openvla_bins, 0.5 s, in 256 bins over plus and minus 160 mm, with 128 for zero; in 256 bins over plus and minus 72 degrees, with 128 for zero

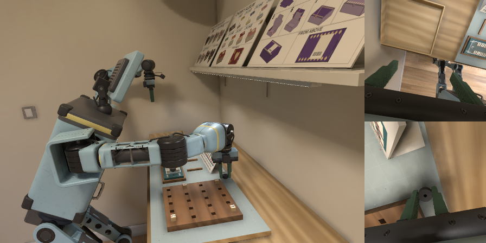R 194 243 1058, 8 97 24, 100 -9 3, 26. L -191 -144 1482, 8 97 24, 16 23 -96, 110. Base. Camera 554, -8 -97 -24

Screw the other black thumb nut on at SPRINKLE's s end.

97 72 138 125 97 120 43 128 128 128 128 128 128 255 128 128 128
